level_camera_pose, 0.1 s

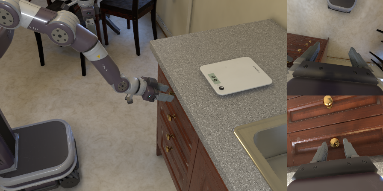R 81 783 815, 83 50 25, -29 0 96, 52. L -244 631 1062, 0 100 0, -28 0 96, 94. Camera 830, -1 70 72, 100 2 0
R520696454583550525471500596052 L439658515500600500472500596094

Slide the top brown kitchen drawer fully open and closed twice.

R524698455583550525472500596052
